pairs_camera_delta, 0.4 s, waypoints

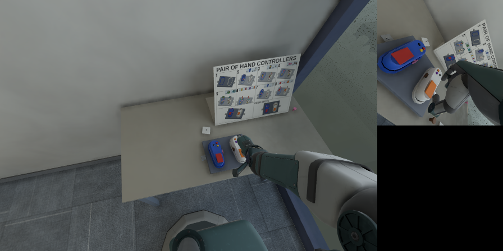R 245 111 727, 30 42 86, -20 -85 49, 28, tips 16 17 107, 16 76 108, 6 43 73. Base. Head 77 60. Camera 764, 0 -50 -87

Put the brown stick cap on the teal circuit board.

position x=+0 y=+0 z=+0 rotation rx=+0.0 ry=-0.1 rz=+0.0 grip=+41 thumb thumb_x=+0 thumb_y=-28 thumb_z=+16 index index_x=+0 index_y=+28 index_z=+16 middle middle_x=+0 middle_y=+0 middle_z=+1 | base forward=+0 left=+0 turn_left=+0.0
